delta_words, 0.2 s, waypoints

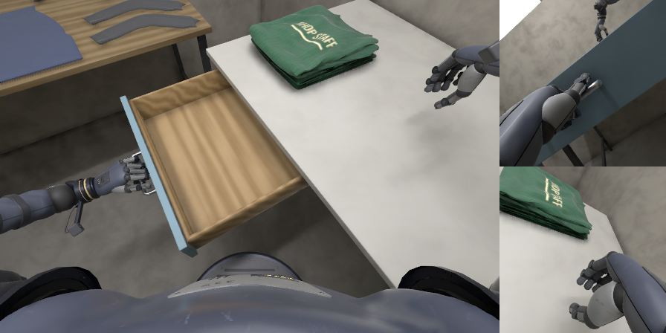R 401 324 363, 0 100 9, 1 -9 100, 30, tips 15 25 124, 21 69 125, 4 70 125, -12 70 121, -28 72 109. L -291 576 281, 67 67 31, -61 74 -28, 0, tips 64 -96 79, 22 -52 71, 5 -51 66, -12 -49 65, -30 -54 80. Base. Head 0 60. Camera 1251, 0 87 50, 100 0 0

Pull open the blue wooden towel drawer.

R left 2 up 1 near 1 tipaway 0t500500500l500500500 L left 11 up 1 near 4 tipaway 0t500500500i500500498m500500498r500500498l500501499 B500500500 E498498
